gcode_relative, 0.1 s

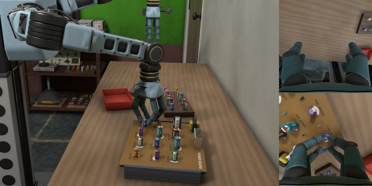R 468 -383 57, 0 0 -100, -76 65 0, 14, tips 19 -14 131, 19 15 131, -19 15 131, -19 -15 131. L 543 177 232, 0 0 -100, 0 -100 0, 112, tips 19 66 131, 19 -66 131, -19 -66 131, -19 66 131. Base. Camera 359 -1288 480, 8 93 -35, 100 -8 2

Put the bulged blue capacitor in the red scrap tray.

T1 G91 G1 X-0.6 Y0.7 Z0.0 A0.0 B0.0 C0.0 S0.0
T1 M100 (thumb) 0.0 2.9 -1.8
T1 M100 (index) 0.0 -5.6 -2.9
T1 M100 (middle) 0.0 -5.8 -3.0
T1 M100 (ring) 0.0 5.8 -3.0
